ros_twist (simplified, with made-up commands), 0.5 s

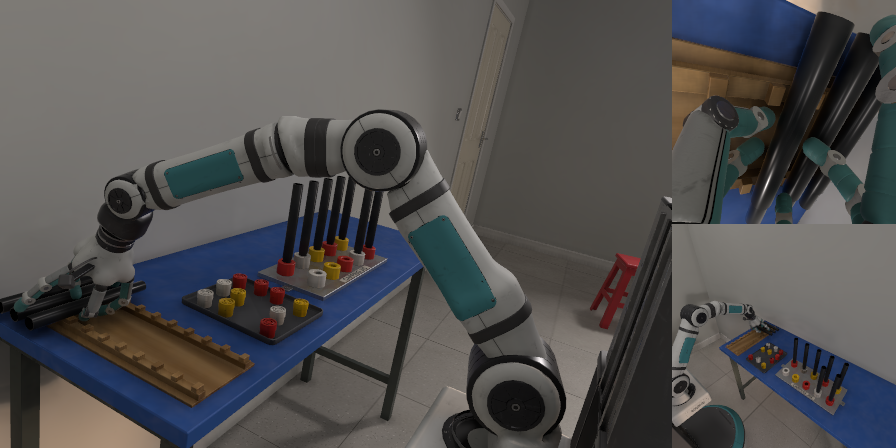R 766 124 35, 42 0 -91, 74 -58 34, 75, tips 0 -26 146, 97 -32 140, 15 21 147, -50 68 147, -25 -9 147. Base. Camera 46 652 475, 42 -87 -26, -87 -47 17

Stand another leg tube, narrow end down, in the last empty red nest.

twist: {linear: {x: 0.000, y: -0.001, z: -0.003}, angular: {x: 0.00, y: 0.00, z: 0.00}}
gripper: {position: 0.065}
thumb: {thumb_x: 0.000, thumb_y: 0.016, thumb_z: 0.000}
index: {index_x: 0.000, index_y: 0.000, index_z: 0.000}
middle: {middle_x: -0.008, middle_y: -0.012, middle_z: 0.000}
ring: {ring_x: 0.000, ring_y: 0.000, ring_z: 0.000}
little: {little_x: 0.016, little_y: 0.006, little_z: 0.000}
cmd_vel: {linear: {x: 0.000, y: 0.000}, angular: {z: 0.000}}
